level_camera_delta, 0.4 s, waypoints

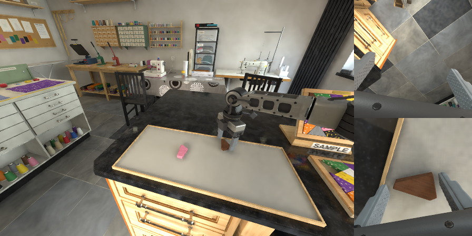R 214 385 446, 0 100 0, 31 0 -95, 75. L -312 -21 -30, 0 100 0, -92 0 -39, 110. Base. Head -23 31. Camera 412, 0 51 86, 100 0 0

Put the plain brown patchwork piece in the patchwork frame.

R500499500500500500480 L500500500 B500500500
